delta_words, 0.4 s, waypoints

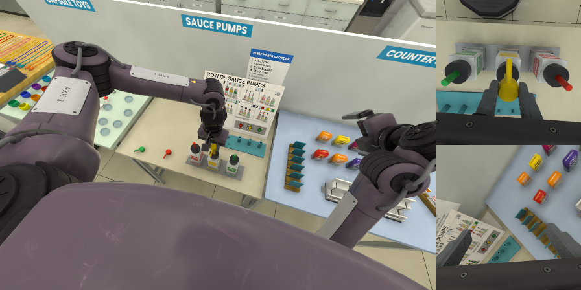R 411 391 260, 20 77 61, 44 49 -75, 110. L -19 598 334, -1 100 0, -94 -1 35, 28. Base. Camera 1583, 0 87 50, 100 0 0

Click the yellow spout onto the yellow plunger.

R right 0 L down 17 tipaway 0 close 15 B500500500
